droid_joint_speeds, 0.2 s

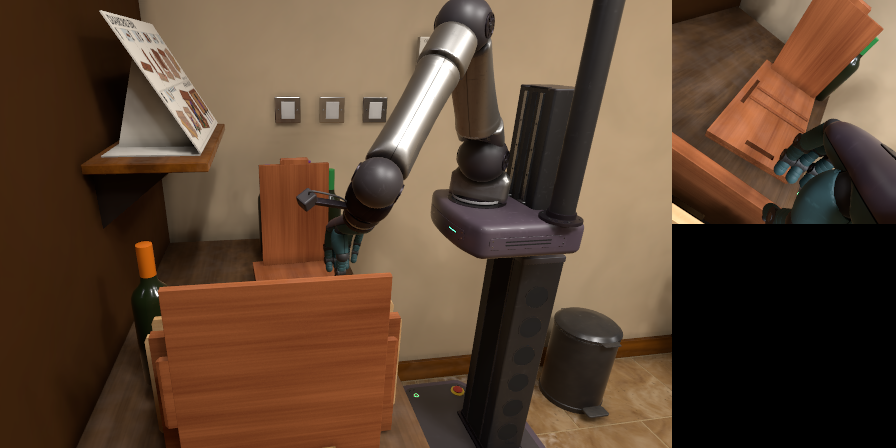R joints -44 39 -1 92 -32 74 146, 452 223 248, 8 0 -100, 8 -100 1, 28, tips 15 25 124, 21 68 125, 4 68 125, -13 69 121, -27 71 110. Torso joints 734. Base. Camera 584 945 631, -17 -92 -37, -99 17 2

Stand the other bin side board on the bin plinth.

[-0.01, 0.02, 0.00, -0.01, 0.00, 0.00, 0.00, 0.71, 0.000, 0.000, 0.000, 0.000, 0.000, 0.000, 0.000, 0.000, 0.000, 0.000, 0.000, 0.000, 0.000, 0.000, 0.000, 0.000, 0.000, 0.000, 0.00]
